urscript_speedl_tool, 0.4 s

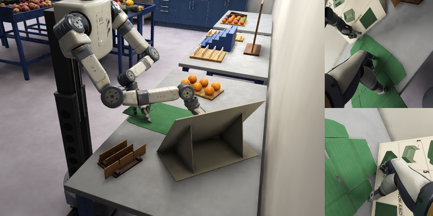R 210 735 1054, -8 97 -22, 99 9 5, 67, tips 15 -12 123, 14 96 125, 6 44 75, -10 40 66, -22 39 60. L -79 761 1216, 8 99 11, -75 -1 66, 68, tips 11 7 122, 15 -107 123, 6 -44 74, -10 -40 66, -22 -39 60. Base. Camera 1624, 2 50 87, 100 -4 0

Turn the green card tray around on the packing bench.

speedl(in_tool([0.000, 0.000, 0.000, 0.00, 0.00, 0.00]), a=5) # right
rq_move(61) # right
set_thumb([0.000, 0.000, 0.000]) # right
set_index([0.002, 0.032, -0.007]) # right
set_middle([0.000, 0.000, 0.000]) # right
set_ring([0.000, 0.000, 0.000]) # right
set_little([0.000, 0.000, 0.000]) # right
speedl(in_tool([0.000, 0.000, 0.000, 0.00, 0.00, 0.00]), a=5) # left
rq_move(74) # left
set_thumb([0.000, 0.000, 0.000]) # left
set_index([0.002, -0.004, -0.001]) # left
set_middle([0.000, 0.000, 0.000]) # left
set_ring([0.000, 0.000, 0.000]) # left
set_little([0.000, 0.000, 0.000]) # left
set_base([0.000, 0.000, 0.000])
